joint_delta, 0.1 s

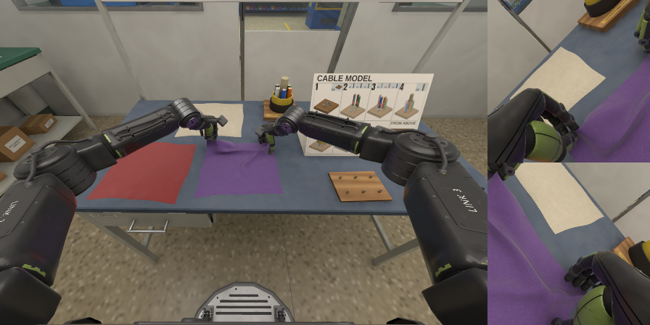R joints 82 25 -96 68 69 -44 29, 648 -92 815, 1 0 -100, 92 40 1, 53, tips 14 13 124, 21 81 125, 4 82 125, -13 82 122, -28 84 110. L joints 76 30 -80 77 53 -57 42, 647 127 854, 5 -1 -100, -98 20 -6, 0, tips 16 -46 122, 22 -57 126, 4 -55 124, -13 -52 122, -28 -54 109. Torso joints 355. Base. Head 0 48. Camera 102 0 1322, 67 0 -74, 0 -100 0

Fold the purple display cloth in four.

R496500499497499504499501t501499500i500500500m500500500r500498500l500497500 L500499500498501500499500t501486493i498512495m500503499r500499500l500500500 B500500500
